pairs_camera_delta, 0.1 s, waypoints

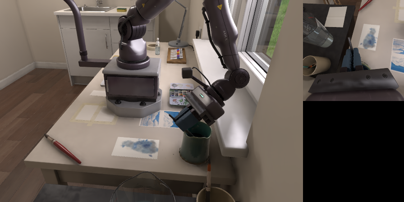R 80 59 551, -75 64 14, -26 -49 83, 5. Camera 459, 0 -86 -50

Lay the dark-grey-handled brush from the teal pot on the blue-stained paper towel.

position x=-40 y=-37 z=-12 rotation rx=+1.5 ry=+11.7 rz=-3.4 grip=-5
